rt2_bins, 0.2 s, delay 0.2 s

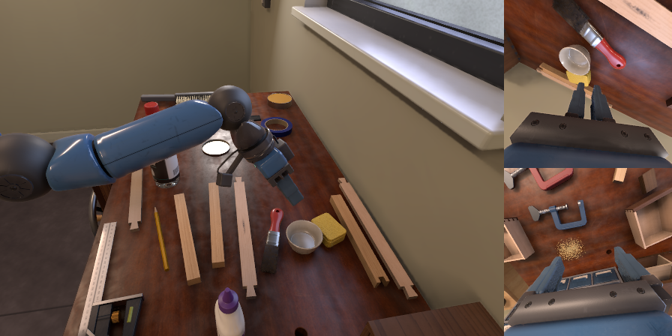R 681 -369 1049, 0 0 -100, 0 100 0, 94. L 742 365 975, 55 -11 -83, -21 94 -26, 16. Camera 619 -55 1380, 7 78 -62, 100 -8 1

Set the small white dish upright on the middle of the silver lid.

0 128 128 128 128 128 128 0 134 125 114 128 128 125 168
